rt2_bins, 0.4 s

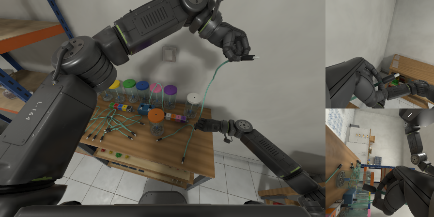R 455 -181 180, 66 58 -48, -43 81 39, 0, tips 15 30 91, 16 44 92, 6 37 53, -8 34 48, -18 34 43. L 429 -221 531, -68 -33 -65, -45 90 1, 0, tips 14 -30 91, 16 -44 93, 5 -38 52, -8 -37 47, -18 -35 43. Base. Head 0 49. Camera 132 -3 673, 66 0 -75, 0 -100 0

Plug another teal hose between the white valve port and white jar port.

0 146 116 146 120 122 109 255 128 128 128 128 128 128 128 128 128 127 129 127 128 129 128 149 174 75 153 87 95 255 130 121 119 130 134 118 128 128 128 128 128 128 128 128 128 128 128 128 128 128
